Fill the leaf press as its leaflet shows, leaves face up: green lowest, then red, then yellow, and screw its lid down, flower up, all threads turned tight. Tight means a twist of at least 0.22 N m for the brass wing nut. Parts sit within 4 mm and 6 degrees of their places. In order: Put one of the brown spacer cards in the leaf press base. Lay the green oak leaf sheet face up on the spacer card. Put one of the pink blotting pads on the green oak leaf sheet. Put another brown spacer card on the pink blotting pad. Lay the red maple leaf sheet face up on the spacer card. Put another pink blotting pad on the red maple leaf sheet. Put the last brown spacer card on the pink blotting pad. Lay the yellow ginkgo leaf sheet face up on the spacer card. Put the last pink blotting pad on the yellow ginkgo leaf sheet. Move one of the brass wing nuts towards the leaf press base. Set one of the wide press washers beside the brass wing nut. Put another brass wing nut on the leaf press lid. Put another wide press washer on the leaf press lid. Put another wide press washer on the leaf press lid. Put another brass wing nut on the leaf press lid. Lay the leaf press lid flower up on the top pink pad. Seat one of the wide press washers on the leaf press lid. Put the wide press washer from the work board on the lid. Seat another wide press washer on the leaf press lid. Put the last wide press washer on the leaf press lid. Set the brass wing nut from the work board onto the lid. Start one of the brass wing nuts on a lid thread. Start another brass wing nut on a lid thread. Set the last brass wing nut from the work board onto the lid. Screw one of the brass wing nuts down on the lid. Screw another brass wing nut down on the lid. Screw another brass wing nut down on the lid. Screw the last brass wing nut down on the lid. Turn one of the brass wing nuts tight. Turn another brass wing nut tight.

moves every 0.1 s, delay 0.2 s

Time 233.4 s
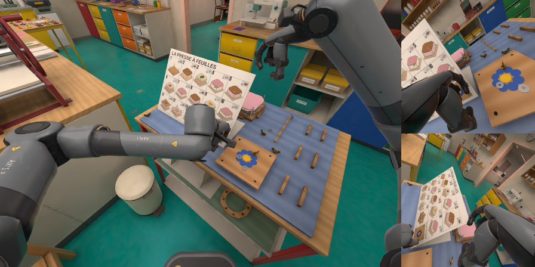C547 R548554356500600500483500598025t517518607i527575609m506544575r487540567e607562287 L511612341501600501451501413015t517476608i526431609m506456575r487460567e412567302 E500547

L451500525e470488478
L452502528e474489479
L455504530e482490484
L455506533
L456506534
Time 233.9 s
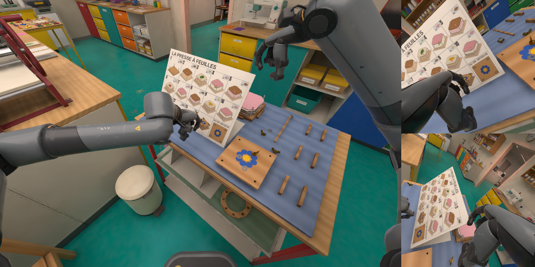C547 R548554356500600500483500598025t517518607i527575609m506544575r487540567e607562287 L484612354500600501451501413015t517476608i526431609m506456575r487460567e393561290 E500547

L457506534
L457506534
L457506534500500501500
L457506533
L456506534
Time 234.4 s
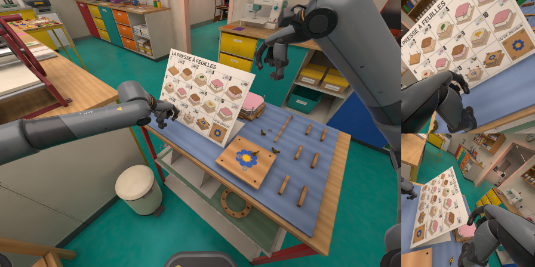C547 R548554356500600500483500598025t517518607i527575609m506544575r487540567e607562287 L460615373500600501451501413015t517476608i526431609m506456575r487460567e388558285 E500547

L456506534500500500500
L457506534
L457506534
L460505531
L467504526
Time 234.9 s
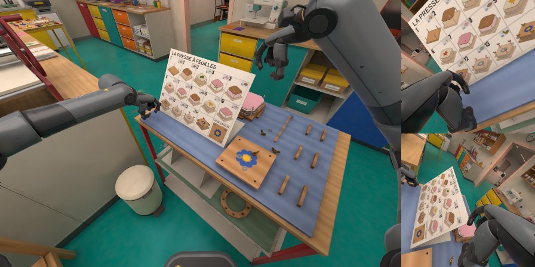C547 R548554356500600500483500598025t517518607i527575609m506544575r487540567e607562287 L436619391500600500451500413015t517476608i526431609m506456575r487460567e390559287 E500547

L476503518
L488501509
L496500503
L499500501
hold
